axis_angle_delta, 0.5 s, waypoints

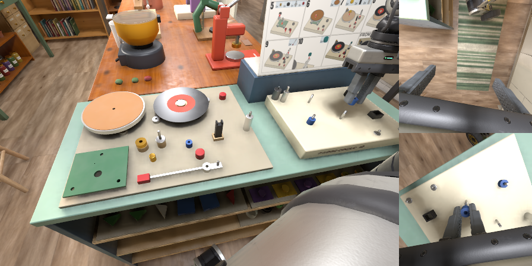R 218 -584 109, -14 10 -98, 59 81 0, 16. L 290 350 209, -1 0 -100, -87 50 0, 110. Base. Head -32 48. Camera 107 -42 397, 57 -35 -74, -53 -85 0

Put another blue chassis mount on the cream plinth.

right position: -0.5 0.3 -1.6; rotation: -0.99 0.07 -0.11 0.1; gripper: 0.0
left position: 0.0 0.0 0.0
base: 0.0 0.0 0.0
head: 0.2 0.0
